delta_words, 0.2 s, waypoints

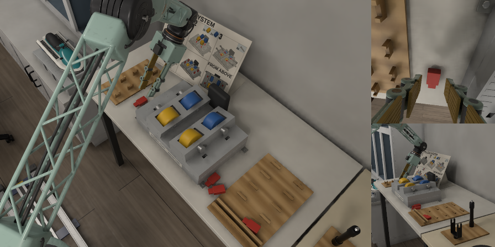R -139 1033 895, -44 82 -37, 65 0 -76, 47. Camera 1092, 2 82 57, 100 -2 0

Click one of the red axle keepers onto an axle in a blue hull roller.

R left 4 down 7 near 3
